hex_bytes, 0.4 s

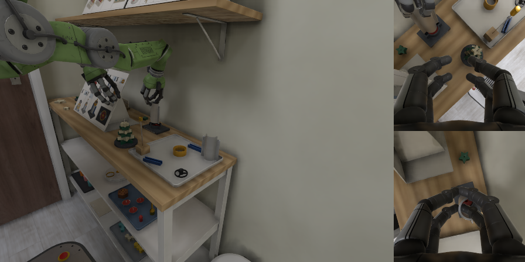R -207 252 912, -26 90 35, 83 2 56, 0, tips 18 -6 145, 18 4 146, -18 7 146, -18 -7 146. L -340 221 797, 50 87 2, 4 0 -100, 27, tips 18 22 147, 18 -21 147, -18 -21 147, -18 21 147. Base. Camera 403, 3 40 92, 100 -7 0

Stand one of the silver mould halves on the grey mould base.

7CE8058517DB83A787FFF800800800800800800800800800800800800800800800800800800C8A800800800800800800800800800800800800800800800
